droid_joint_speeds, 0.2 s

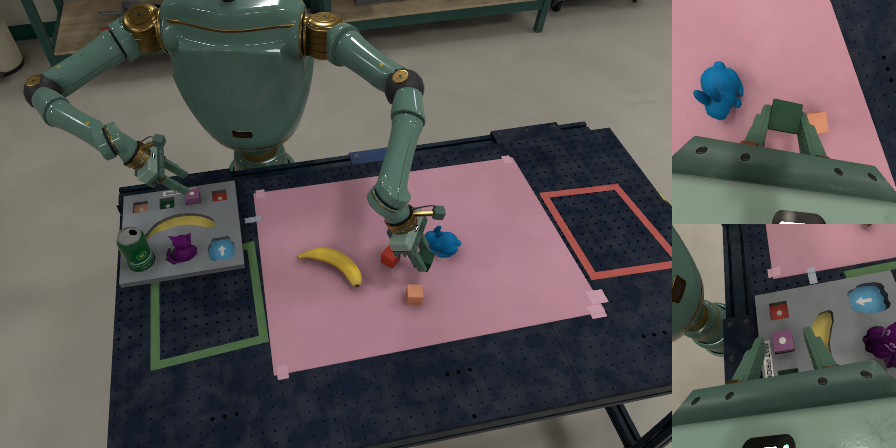R joints 78 50 -78 112 -93 75 -76, 410 -98 93, -15 63 -77, 95 30 6, 53. L joints 104 47 -115 61 -131 90 65, 598 522 79, 10 45 -89, 96 -28 -3, 35. Torso joints 336. Base. Camera 1405 399 1170, -63 -6 -77, -9 100 -1

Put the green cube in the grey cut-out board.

[-0.05, -0.09, 0.19, 0.00, 0.14, -0.21, -0.31, 0.52, 0.20, 0.06, 0.13, 0.12, 0.48, 0.50, -0.47, 0.78, 0.000, 0.000, 0.000, 0.00]
